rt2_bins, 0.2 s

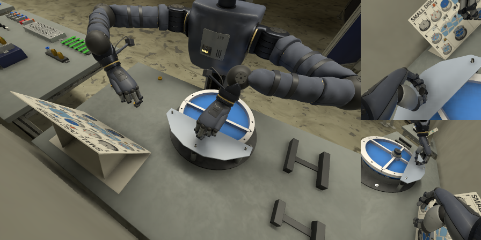R 518 -152 173, 0 -1 -100, 26 96 -1, 29, tips 15 25 124, 24 69 125, 6 69 126, -10 40 66, -21 39 59. L 492 144 141, 4 -1 -100, -97 23 -4, 13, tips 15 -33 124, 24 -61 126, 5 -60 125, -10 -43 56, -22 -42 51. Base. Camera 815 230 641, -52 -30 -80, -51 86 1

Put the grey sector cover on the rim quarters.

0 128 128 128 128 128 128 178 128 128 128 128 128 128 128 128 128 128 128 128 128 128 128 126 127 128 128 128 128 255 128 128 128 128 128 128 128 128 128 128 128 128 128 128 128 128 128 128
